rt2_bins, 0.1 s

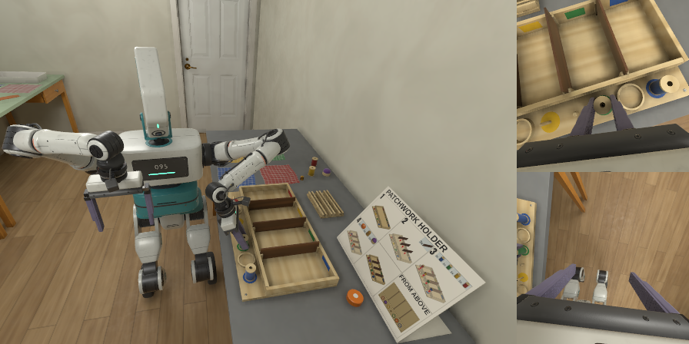R 430 -95 225, 0 0 -100, 0 -100 0, 128. L 405 284 26, 10 40 -91, 97 -23 0, 35. Base. Camera 1092 82 803, -80 27 -53, 28 96 7

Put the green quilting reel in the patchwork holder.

0 128 128 128 128 128 128 0 128 128 128 128 128 128 152 128 128 128
